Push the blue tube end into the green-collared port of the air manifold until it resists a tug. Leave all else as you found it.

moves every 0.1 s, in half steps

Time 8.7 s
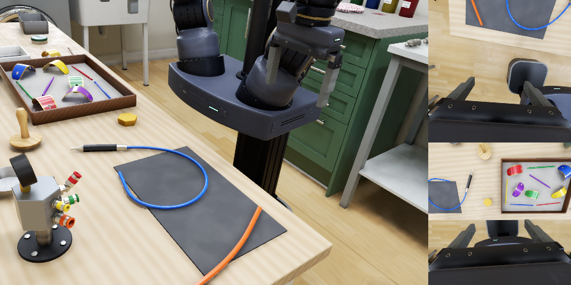C530 R452542455500600500433500574110e460486533 L545564410500600500433500574110e583481474

R501498503 L499498502500500500495
L484502497500506500500
L462506488500514500490
R499500502 L436510476499524502500
L418514468497532501495
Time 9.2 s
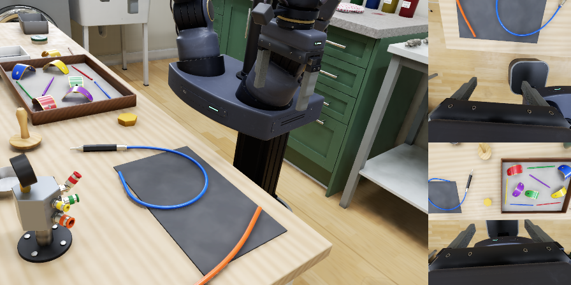C530 R452542455500600500433500574110e460486533 L535565406499600500443500582095e580481468

L412516466497536501500
L412516468499536502494
L413516469499536502500
L417518470499536504495
L421518471499538504500
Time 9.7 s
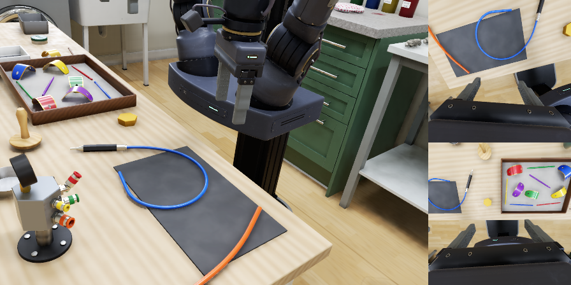C530 R452542455500600500433500574110e460486534 L512570397498600500474499596084e567484450

L425516472499536504495
L431516474497536501500
L434518475497536501495
L438518478499538504500
L440518479499538504495
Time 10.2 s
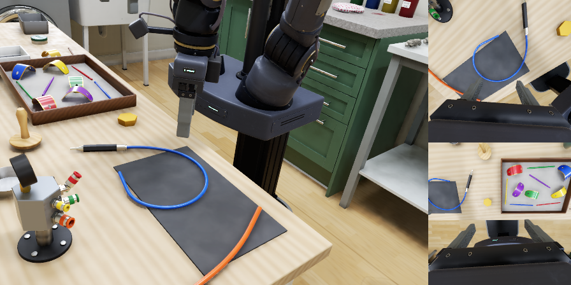C530 R452542455500600500433500574110e460486534 L494575390496600501508500600069e555490437

L445518481499536502500
L449518482499536502495
L453520483499536502500
L457518484499536502495
L461518486501536503500
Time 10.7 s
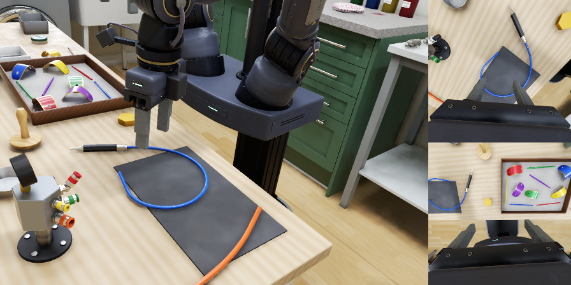C530 R452542456500600500433500574110e460486534 L481581385495600502541500591059e545498428

L464518489501536503495
L469518490499536502500
L471518491499536502495
L475520492501536503500
L479520493501536503495
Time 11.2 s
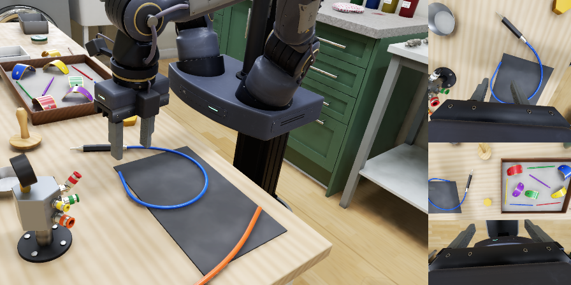C530 R452542456500600500433500574110e460486534 L473586382495600505569499573044e538506422

L484520497499536502500
L488518498499536502500
L490518499501534503500
L494516500502530501500
L498512499500522500500
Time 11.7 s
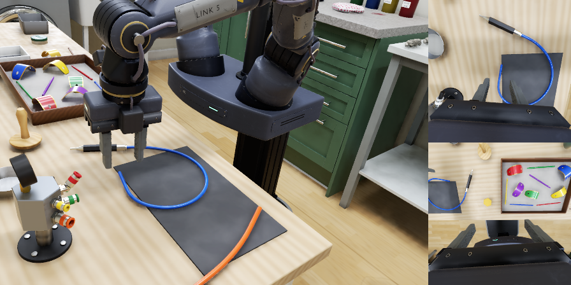C530 R452542455500600500433500574110e460486534 L470591381496600508587500549044e536511418

L499508502500516500500
L499502502499510502500
hold
L501498503
hold
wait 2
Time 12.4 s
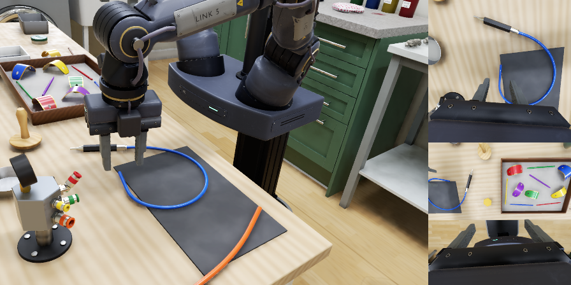C530 R452542455500600500433500574110e460486534 L470592381496600508590500543044e536512417

hold
hold
hold
L501496504
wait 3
L501522504
L501544504501498498486
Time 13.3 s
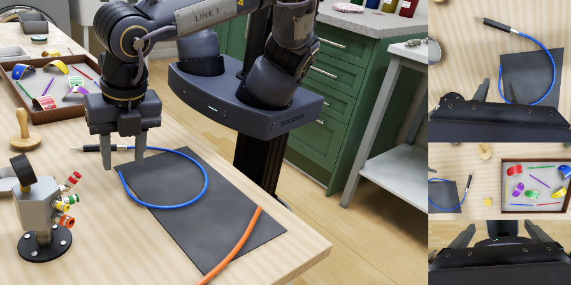C530 R452542456500600500433500574110e460486534 L470594381496600508590501543044e536512417

L503550503
L501538503500498500476
L501524503
L501514503
hold
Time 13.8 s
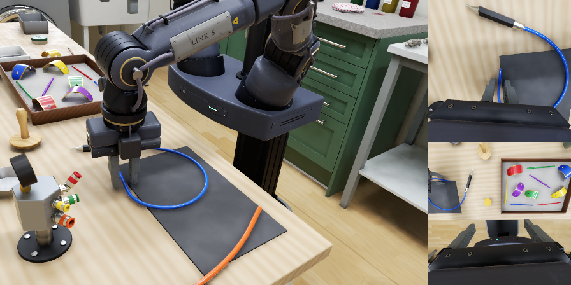C530 R452542455500600500433500574110e460486534 L470603381496600508589500545020e534516415

hold
L502500501500500500480
hold
hold
hold
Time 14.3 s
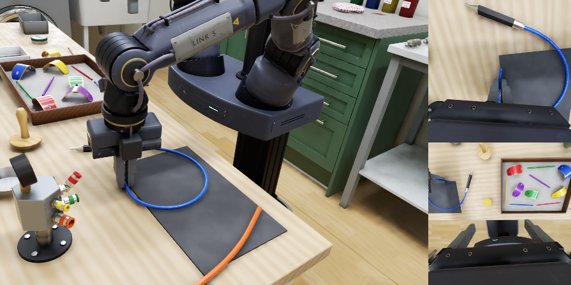C530 R452542456500600500433500574110e460486534 L470603381496600508589500545004e534516415

hold
hold
L499490502500494500500
L499480502500486500500
L502474501500476500500
L503476497500468500500
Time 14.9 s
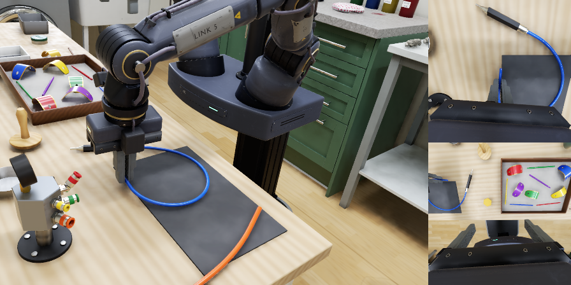C530 R452542455500600500433500574110e460486534 L471600381495600508583499556004e535514416

L502480494500464500500
L502482492500464500500
L502482492500464500500
L503482490498464499500
L502484488498464499500
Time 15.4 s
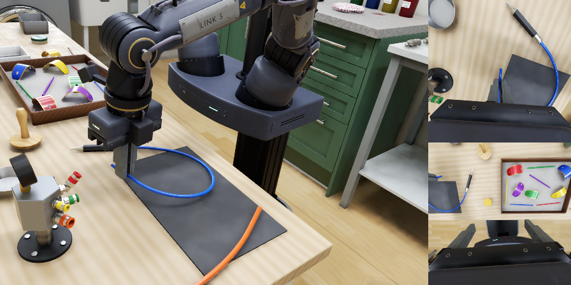C530 R452542455500600500433500574110e460486534 L471595378493600505560500580004e535511418

L502484488500464500500
L504486487500464500500
L504488487500466500500
L502488486500466500500
L503488484500466500500
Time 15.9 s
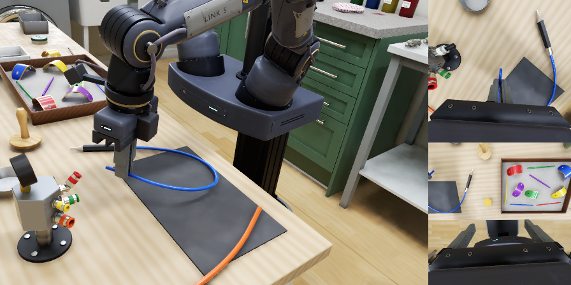C530 R452542455500600500433500574110e460486534 L472592374492600503531499595004e534510419

L502490486500468500500
L502492488500472500500
L500494492498480499500
L501496496498488499500
hold
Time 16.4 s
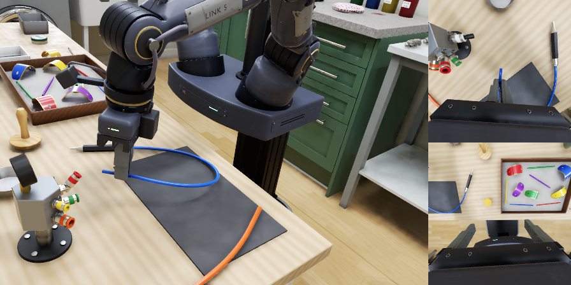C530 R452542455500600500433500574110e460486534 L472591371491600501512500599004e533510420

L502498501500498500500
hold
hold
L499498502
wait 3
L499494491500484500500
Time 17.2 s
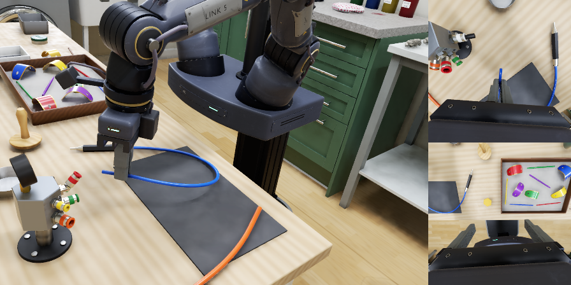C530 R452542455500600500433500574110e460486534 L472591371491600501512500599004e533510420

L498492479500470500500
L496492474500464500500
L495494475499464502500
L495494477498464499500
L496494480498466499500
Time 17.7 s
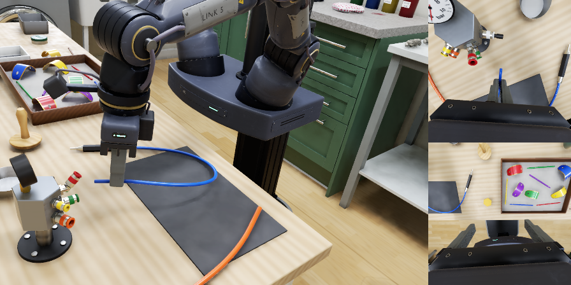C530 R452542455500600500433500574110e460486534 L471590364491600499481500598004e530513419

L495494482498464499500
L495494484499464502500
L494494486500464500500
L495496488500466500500
L494498492500470500500
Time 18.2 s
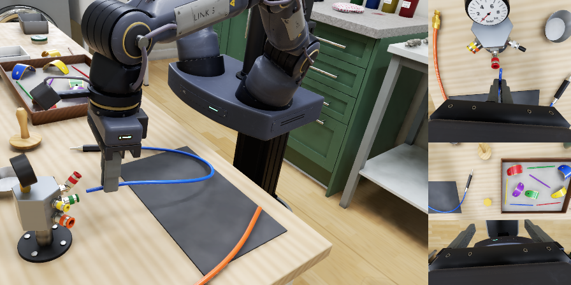C530 R452542455500600500433500574110e460486534 L469589359492600496451500587004e526515419

L496496492498476499500
L495496494498486499500
L495498496500492500500
hold
L499498502
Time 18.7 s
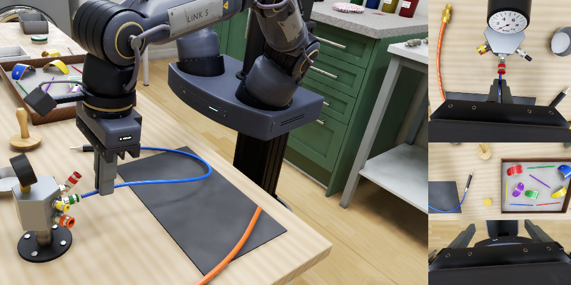C530 R452542455500600500433500574110e460486534 L468589358493600495440500580004e523518419

hold
hold
hold
hold
hold
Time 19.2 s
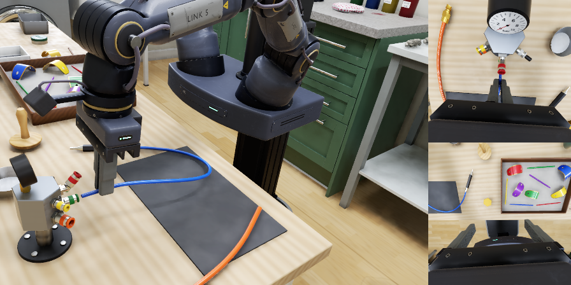C530 R452542455500600500433500574110e460486534 L468589358493600495440500580004e523517419

hold
hold
hold
hold
hold
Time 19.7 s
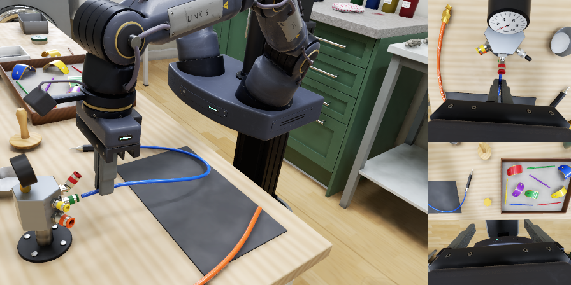C530 R452542455500600500433500574110e460486534 L468589358493600495440500580004e523517419

L498498499
L495498496
L493498496
L492498498
L494498498
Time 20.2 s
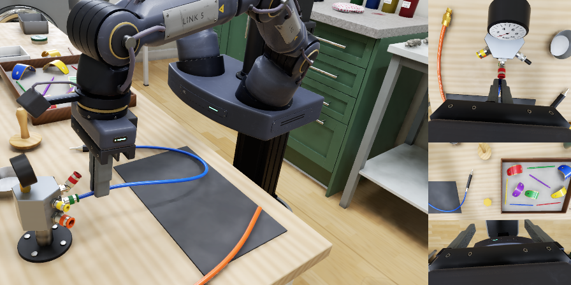C530 R452542455500600500433500574110e460486534 L466589356493600495440500580004e522520418

L494498498
L496498499
hold
hold
L492498498497498501500
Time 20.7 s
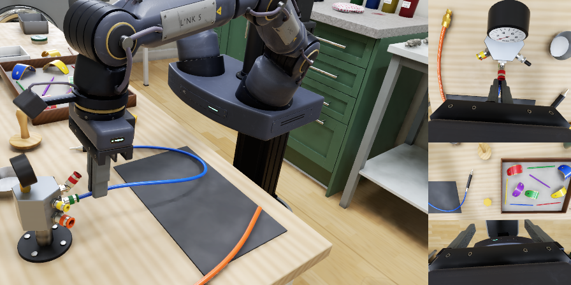C530 R452542456500600500433500574110e460486534 L466589356493600495440500580004e521521418

L489496495497498503500
L486496491
L488496492497500503500
L489496495
L489496495496500505500
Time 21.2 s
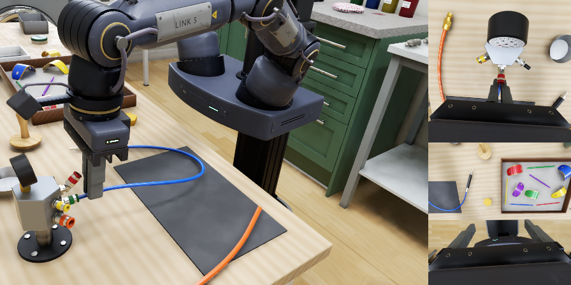C530 R452542456500600500433500574110e460486534 L465589355493600495439500580004e519524418

hold
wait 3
L492496498497500503500
L496496499499500502513
L499496502
hold
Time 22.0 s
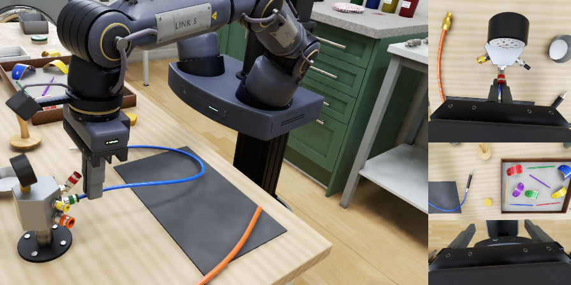C530 R452542455500600500433500575110e460486533 L464589355493600495440499580010e519524417

L501498503
L503500503497500501500
L502504501490500512500
L499506502483502520500
L499502504486502517500
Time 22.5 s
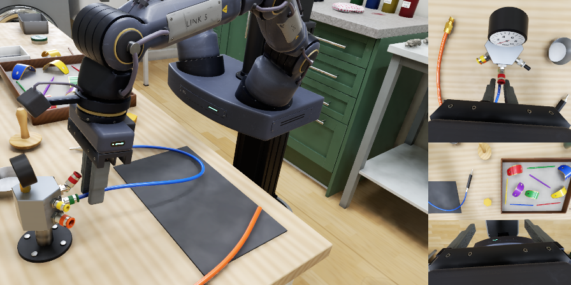C530 R452542455500600500433500574110e460486534 L464590355485598489440500580017e525517419

hold
L499498502
L501498503500498500482
hold
L501498503500500500500
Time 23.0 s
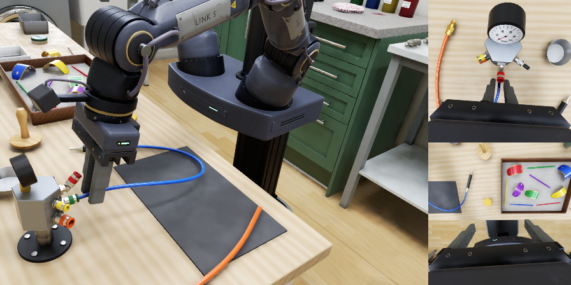C530 R452542455500600500433500574110e460486534 L464590355482597486440500580017e526515419

hold
hold
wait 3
L496496501499500502500
L494496500497500503500
L492494498
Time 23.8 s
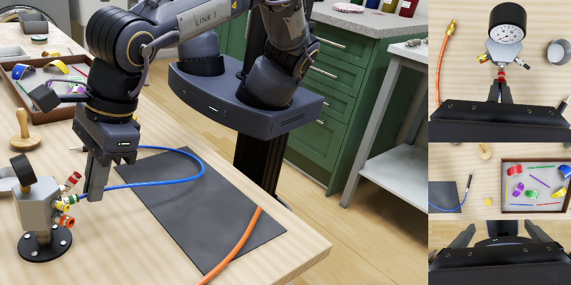C530 R452542456500600500433500574110e460486534 L464590355482597486440500580004e527515419

L490494497
hold
L490494497496500505500
hold
hold
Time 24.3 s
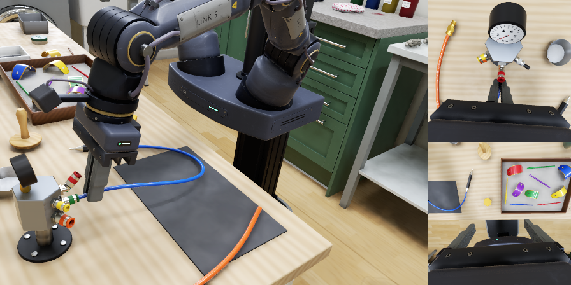C530 R452542456500600500433500574110e460486533 L464590355482597486440500580004e527515419

hold
L489496495485500493500e489498507
L488496492473502485500
L488496492466502481500
L488496492469502484500
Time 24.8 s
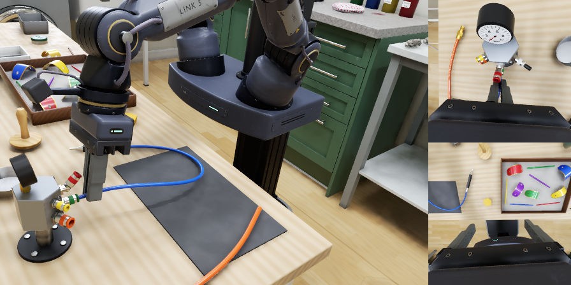C530 R452542456500600500433500574110e460486533 L464590354494595470441521578004e523512423

L487496494491502501500
L485496495513502519500
L485496495525500527500
L485496495527500527500
L485496495527500527500
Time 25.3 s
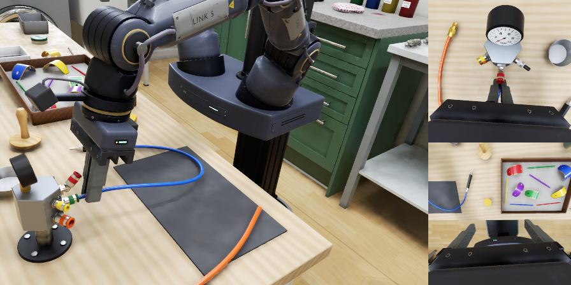C530 R452542456500600500433500574110e460486533 L464590354481597487440500580004e526515419

L484494497527500527500
L484494497527500527500
L484494497521498526500
L487494496501498509500
L487494494480500492500
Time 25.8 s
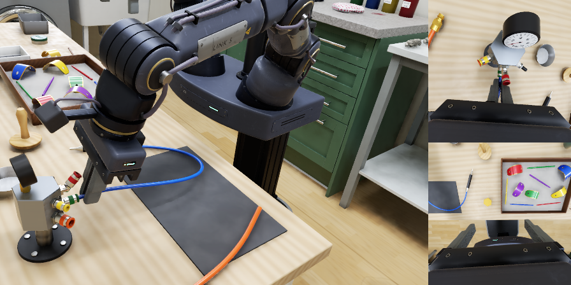C530 R452542455500600500433500574110e460486533 L463590354470595501441480578004e530522413

L487496494469500484500
L489496495466500483500
L489494495466502481500
L489494495468502482500
L489494495466502481500
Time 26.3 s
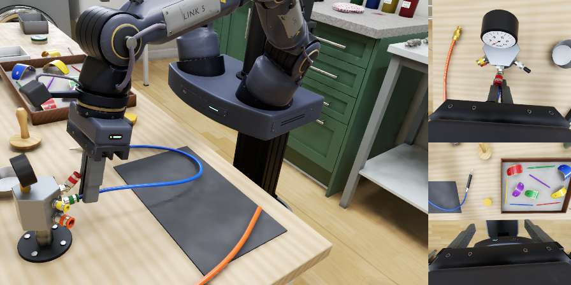C530 R452542456500600500433500574110e460486533 L463590354490596475440515579005e523514421

L489494495471502485500
L487494494491502501500
L487494496514502517500
L487494496525502527500
L487494496525500527500
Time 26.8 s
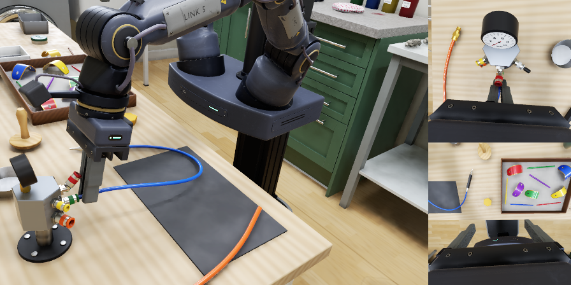C530 R452542456500600500433500574110e460486533 L463590353485597481440506580005e524515421

L485494495515500519500
L483494493
hold
L482494492
hold
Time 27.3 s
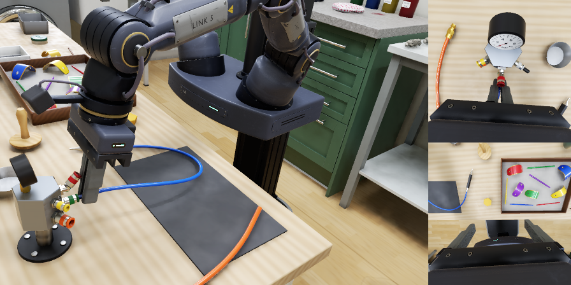C530 R452542456500600500433500574110e460486533 L463590353482597486440500580005e525517418

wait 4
L489496496496500505500
L494496500497500503500
L499496502499500502500
L503496505
L503498505500500500500
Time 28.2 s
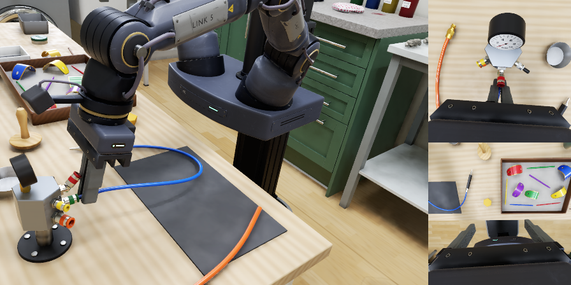C530 R452542455500600500433500575110e460486533 L463590353481597486440500580004e526516418

L502498507
hold
hold
R499498504
L505498506
hold
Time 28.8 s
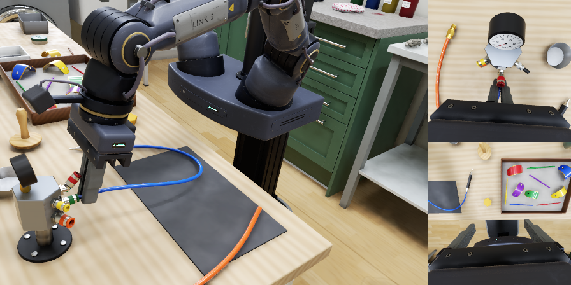C530 R452542455500600500433500574110e460486534 L463590353481597486440500580004e526516418

R501498503
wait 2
L503498505501500498529
L501498504
hold
L501496503
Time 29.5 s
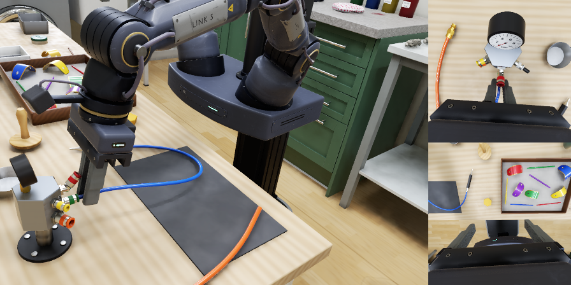C530 R452542455500600500433500574110e460486534 L463590354482597486440500580020e526516418

L503490503
L505480504
L508466509
L513452512
L522442517
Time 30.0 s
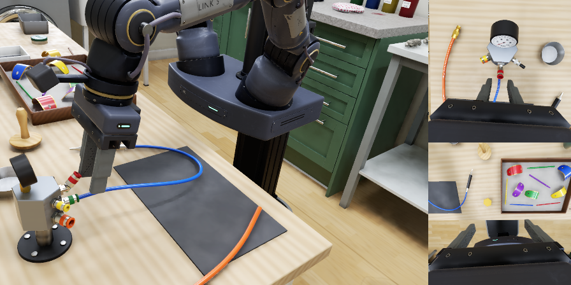C530 R452542455500600500433500574110e460486534 L465582355482597486440500580033e528513420

L529436522
L533436527
L533438527
L528450524
L521464519
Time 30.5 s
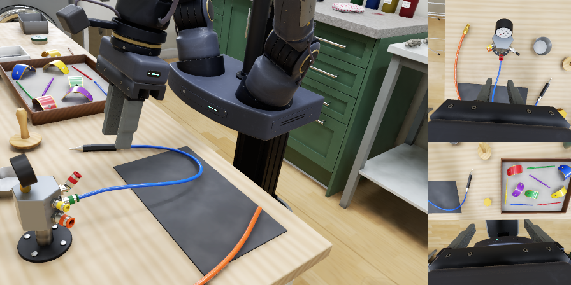C530 R452542455500600500433500574110e460486534 L473568361482597486440500580033e536502426

L513482512
hold
hold
hold
hold
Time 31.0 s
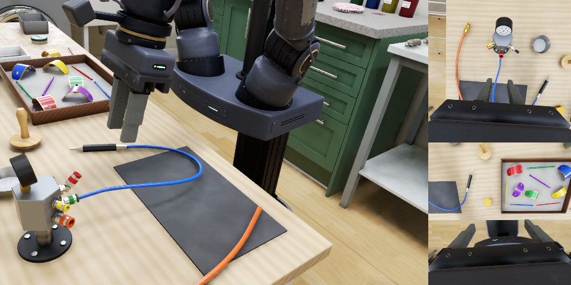C530 R452542455500600500433500574110e460486533 L474566362482597486440500580033e538500427

hold
hold
hold
hold
hold
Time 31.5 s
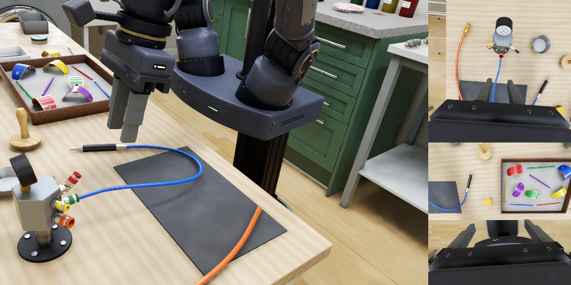C530 R452542455500600500433500574110e460486534 L474566362482597486440500580033e538500427

done
